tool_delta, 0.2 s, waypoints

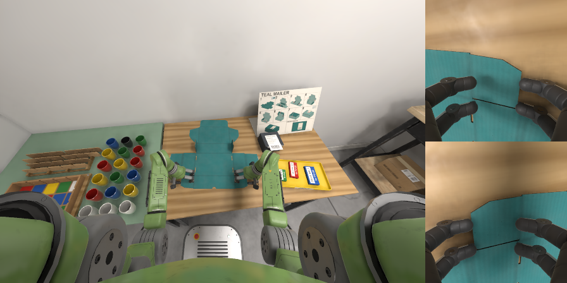R 170 792 295, -32 95 0, -95 -32 0, 51, tips 18 -35 131, 18 31 131, -18 31 131, -18 -34 131. L -152 793 296, 31 95 0, -95 31 0, 51, tips 18 35 131, 18 -32 131, -18 -32 131, -18 34 131. Base. Head 0 54. Camera 802, 0 81 58, 100 0 0

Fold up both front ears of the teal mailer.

R501505499500500499485t500506500i500500500m500500500r500502500 L501496498502500500485t501494500i500500500m500500500r500497500 B500500500 E504499
